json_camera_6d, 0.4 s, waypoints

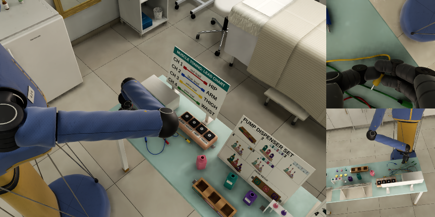R -203 103 1792, 0 60 80, -100 -1 1, 0, tips 0 -11 159, 15 -1 157, -15 12 161. Base. Camera 2337, 0 -60 -80
{"arm": {"position": [-0.203, 0.103, 1.792], "rotation": [-0.013, 0.803, -0.596, -1.000, -0.010, 0.010], "gripper": 0.000, "thumb": [0.000, -0.011, 0.159], "index": [0.015, -0.001, 0.157], "middle": [-0.015, 0.012, 0.161]}, "base": [0.000, 0.000, 0.000]}

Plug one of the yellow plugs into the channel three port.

{"arm": {"position": [-0.203, 0.109, 1.800], "rotation": [-0.023, 0.803, -0.596, -1.000, -0.017, 0.016], "gripper": 0.000, "thumb": [0.000, 0.006, 0.147], "index": [0.015, -0.009, 0.151], "middle": [-0.015, -0.007, 0.151]}, "base": [0.000, 0.000, 0.000]}
